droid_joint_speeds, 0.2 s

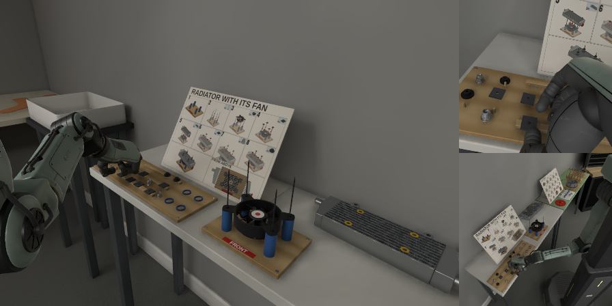R joints -104 2 98 -26 -62 74, 1 557 26, -27 35 -90, 74 68 4, 14, tips 22 33 129, 23 80 130, 8 52 90, -13 48 80. Torso joints 735. Base. Camera 384 -228 445, -5 92 -39, 100 7 4

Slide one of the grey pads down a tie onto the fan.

[0.02, 0.02, -0.07, 0.00, 0.05, 0.01, 0.88, 0.000, 0.000, 0.000, 0.000, 0.000, 0.000, 0.000, 0.000, 0.000, 0.000, 0.000, 0.000, 0.000, 0.000, 0.000, 0.00]
